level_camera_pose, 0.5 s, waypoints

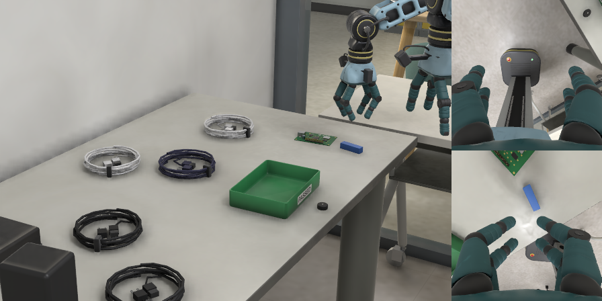R 333 626 1790, 1 100 0, 93 0 36, 28, tips 19 -23 131, 19 21 131, -19 21 131, -19 -21 131. L 389 460 1302, 0 100 0, -24 0 97, 112, tips 19 66 131, 19 -66 131, -19 -66 131, -19 66 131. Camera 743, 0 38 93, 100 -1 0
R583656697501600500593500536028t500500500i500500500m500500500r500500500 L597615576500600500476500597112t500500500i500500500m500500500r500500500

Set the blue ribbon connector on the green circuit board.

R584673706500600501568499573031t500499500i500502500m500502500r500498500
